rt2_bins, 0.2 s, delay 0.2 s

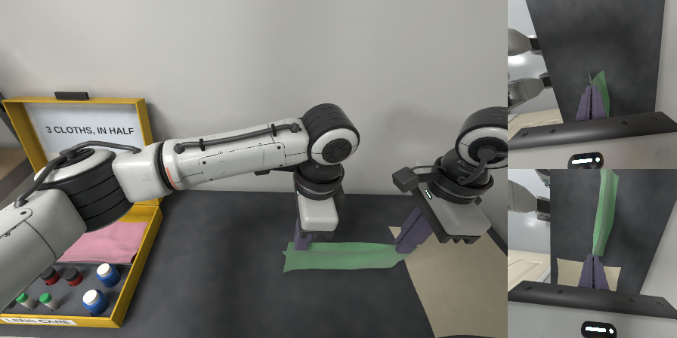R 432 -274 120, 4 0 -100, 100 2 4, 2. L 429 -75 119, 4 0 -100, 100 2 4, 2. Base. Head 3 41. Camera 154 4 549, 75 4 -66, 5 -100 0

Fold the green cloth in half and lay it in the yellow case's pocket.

0 128 128 145 129 123 128 254 128 128 145 128 123 128 253 128 128 128 128 128
